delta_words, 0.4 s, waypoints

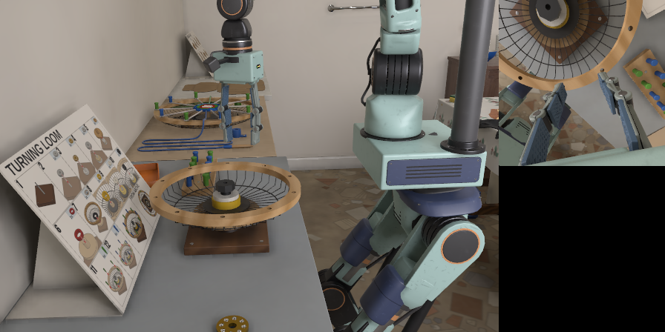R -28 297 1047, 0 100 1, -90 0 43, 56. Base. Camera 487, -1 34 94, 100 3 0

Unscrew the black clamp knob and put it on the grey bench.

R left 22 down 7 near 91 cw 28
